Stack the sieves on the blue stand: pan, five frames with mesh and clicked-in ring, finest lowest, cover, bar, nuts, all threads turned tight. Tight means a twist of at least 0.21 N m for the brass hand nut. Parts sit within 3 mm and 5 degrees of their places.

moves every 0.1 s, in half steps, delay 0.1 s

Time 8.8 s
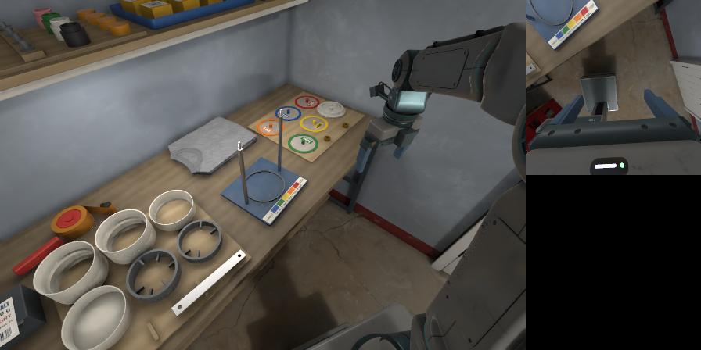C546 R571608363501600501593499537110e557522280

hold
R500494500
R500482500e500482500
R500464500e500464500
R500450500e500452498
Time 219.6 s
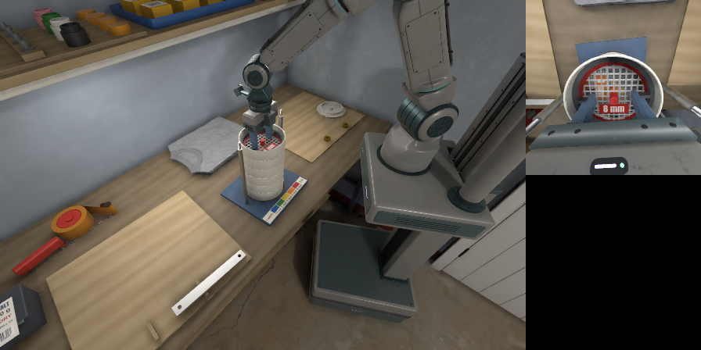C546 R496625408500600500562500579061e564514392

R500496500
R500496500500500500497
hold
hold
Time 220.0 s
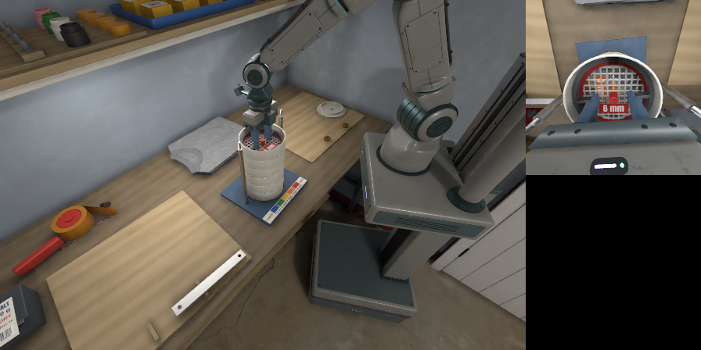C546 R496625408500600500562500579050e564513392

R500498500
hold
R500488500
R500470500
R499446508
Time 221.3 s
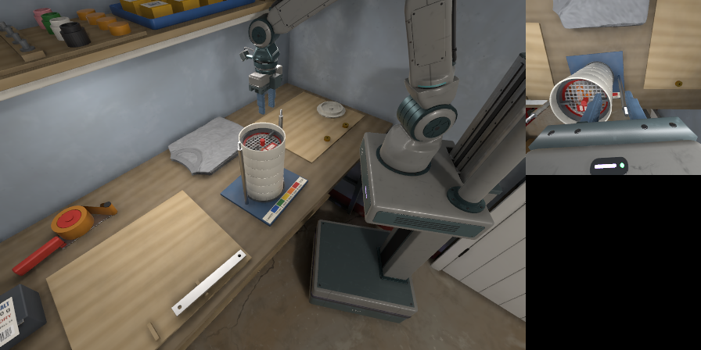C546 R502609433500600500562500579042e572509400

R564544590
R565548584
R568550580
R570552580
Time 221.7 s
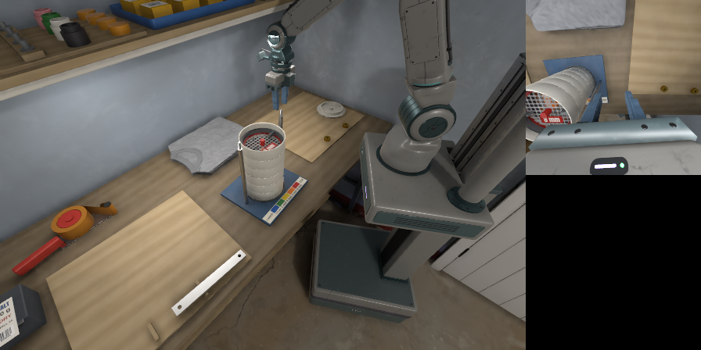C546 R515618451500600500562500579042e572510406

R570552580
R568554578
R568552578
R570548580500500502500
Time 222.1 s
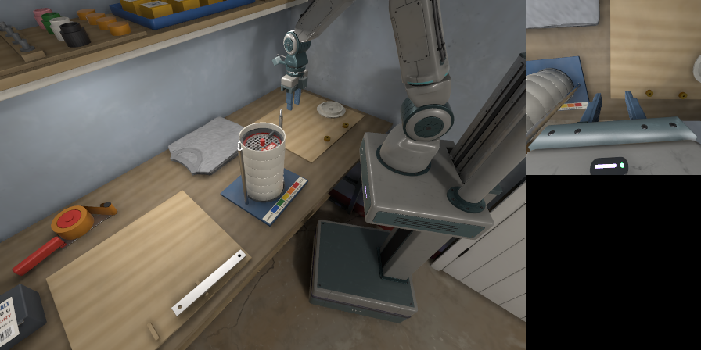C546 R529628467500600500562500579042e570512415

R569544584
R568540588
R566538588
R566536588
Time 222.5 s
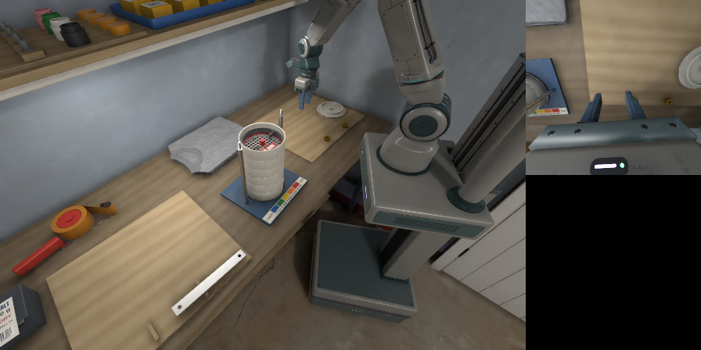C546 R543638484500600500562501579042e569517428

R568536588
R571538587
R571540587
R569540586
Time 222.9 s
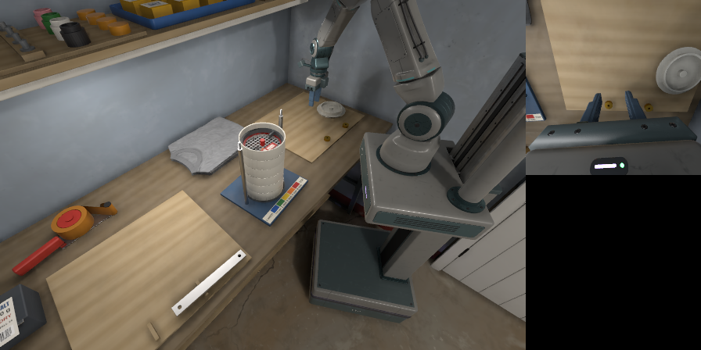C546 R557645502500600499562501579042e571523443

R569540586
R569542584
R569544584e523554570
R565546582
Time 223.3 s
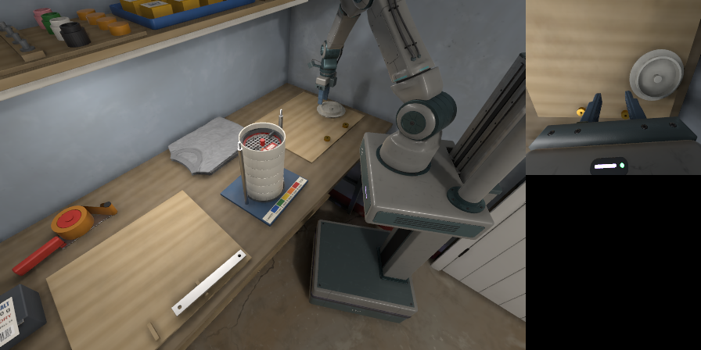C546 R571654519500600499562500579042e575532458

R562546575
R553546566
R547542555
R533538541
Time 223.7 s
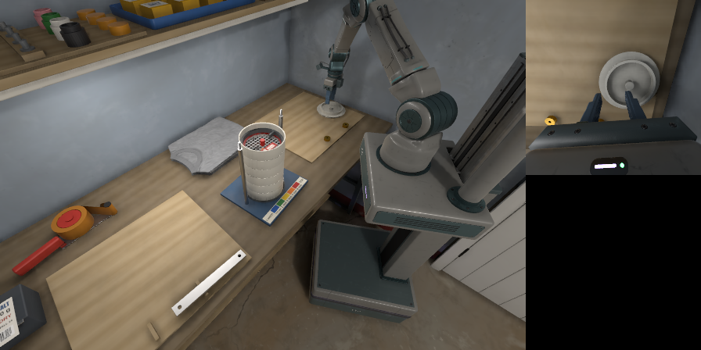C546 R584663535500600499562500579042e581544471

R521532525
R509522511
R503510505
hold
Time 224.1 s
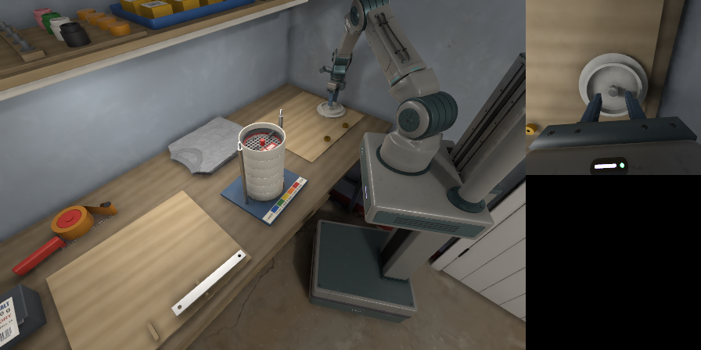C546 R589670541500600499562500579042e584551476

R500500500
hold
R500502498
R500512498
R501522496
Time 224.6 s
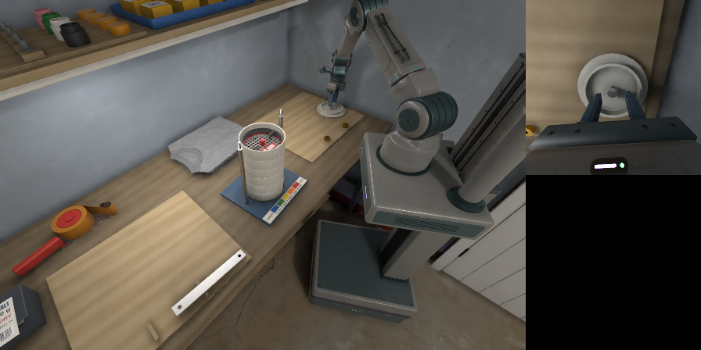C546 R589670541500600500562500579042e584551477

R498524498
R500520498
R500516500
R500516500
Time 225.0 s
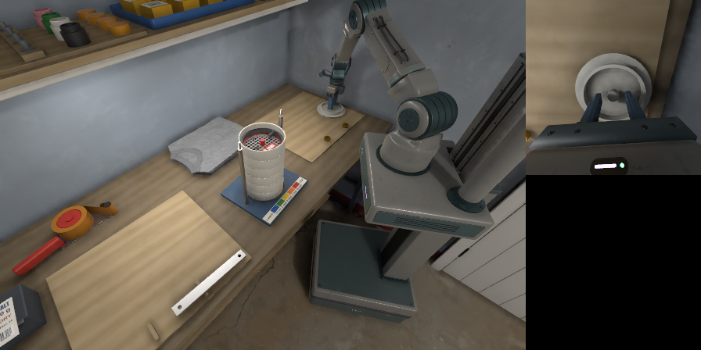C546 R589675540500600500562500579042e584554478

R500512500
R500508500
hold
hold
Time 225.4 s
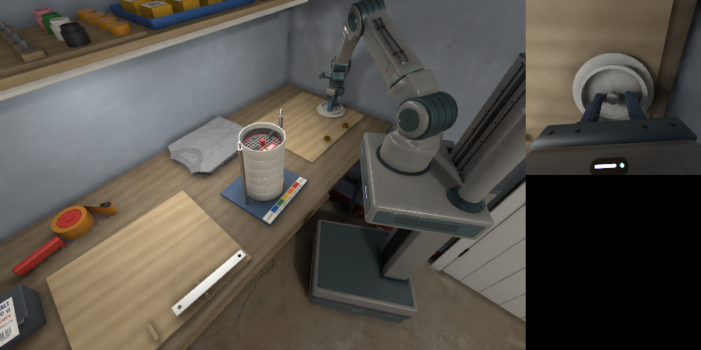C546 R589677540500600500562500579042e584555479

R500500500500500500460
R500500500500500500460
R500500500500500500466
hold
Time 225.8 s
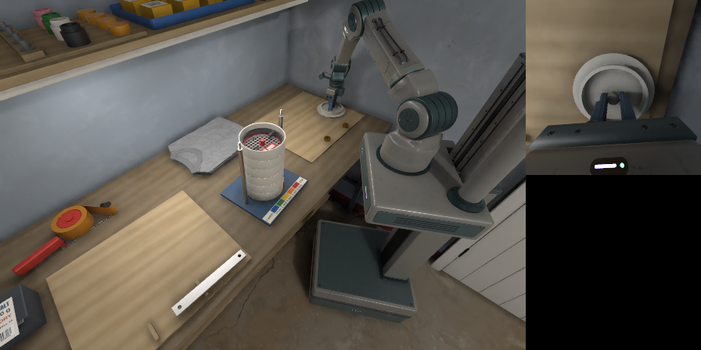C546 R589677541500600500562500579021e584556479

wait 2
R495480493
R488462484
R477444464
R463440446
R453434433
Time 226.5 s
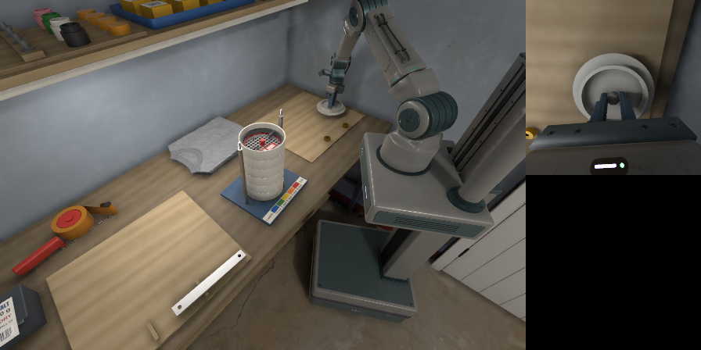C546 R587671537500600500562500579021e583550475

R446430424
R445430420
R443430419e473434419
R445432420e475438418
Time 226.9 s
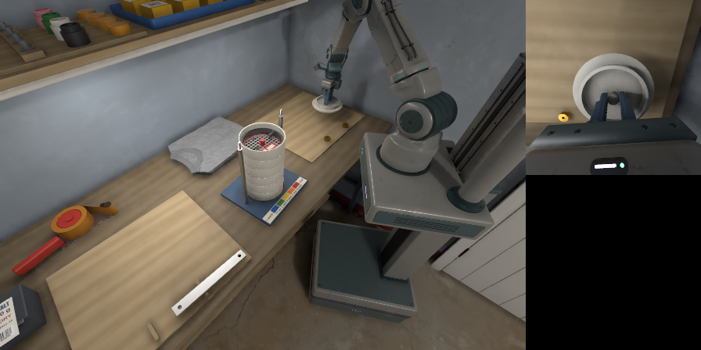C546 R577657523500600500562500579021e578535462

R443432419
R445432420
R443432419
R445432420
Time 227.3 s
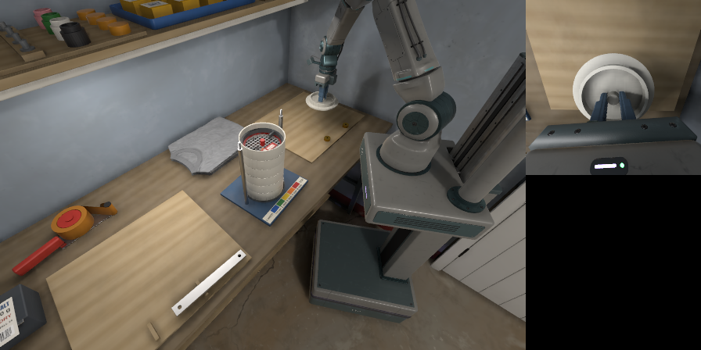C546 R565644507500600500562500579021e574522445

R443432419
R445432420
R444430422
R444430422
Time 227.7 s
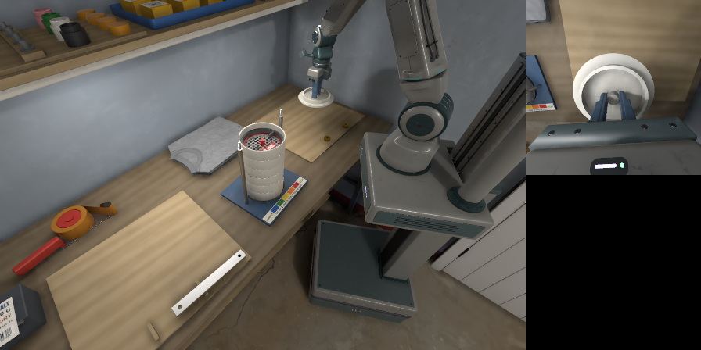C546 R553630490500600500562500579021e576513428

R444430422
R442432421
R440434421
R438438421
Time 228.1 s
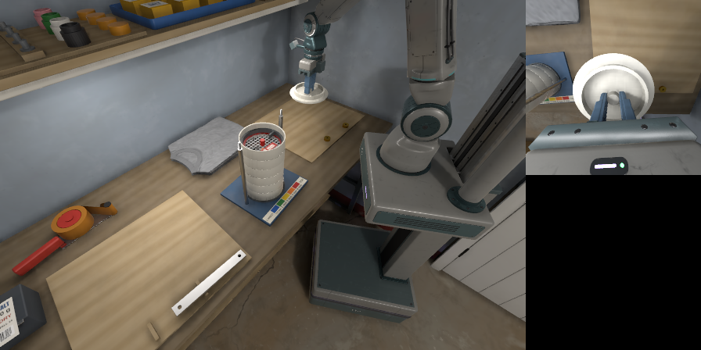C546 R542616474500600500562500579021e583507414

R437442418
R433448416
R431452416500500498500
R431458414
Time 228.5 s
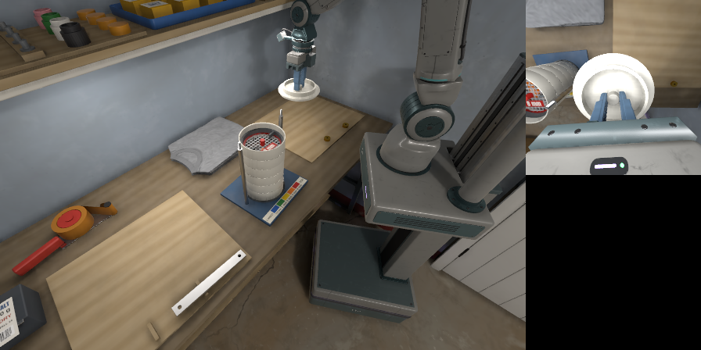C546 R529604458499600500562500579021e588504407

R429462413
R430466411
R430468411
R428474409
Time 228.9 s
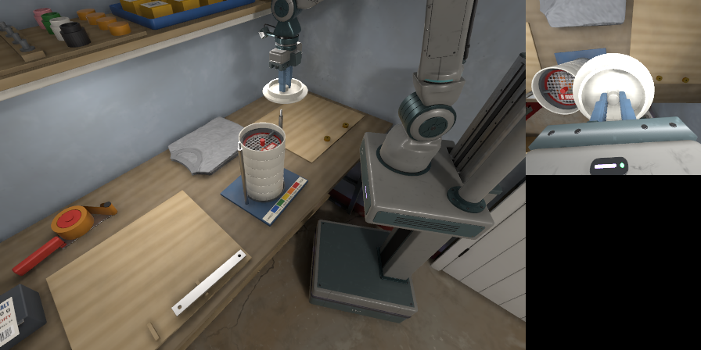C546 R514596440500600500562499578021e587504403

R428480407
R433492404
R440506407
R461538420
